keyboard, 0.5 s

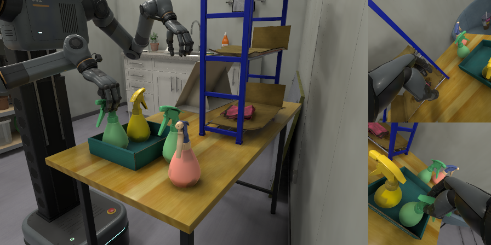R -254 244 855, 3 100 3, 87 -1 -49, 11, tips 17 31 124, 25 59 125, 6 57 124, -13 54 121. L -29 88 1115, 4 100 -4, -66 6 75, 52, tips 17 -13 123, 27 -81 124, 6 -81 124, -16 -81 121. Base. Camera 413, 0 34 94, 100 1 0

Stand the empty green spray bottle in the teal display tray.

R> z5 thumb -5 -39 16 index 2 25 10 middle 0 13 5 ring 0 8 2
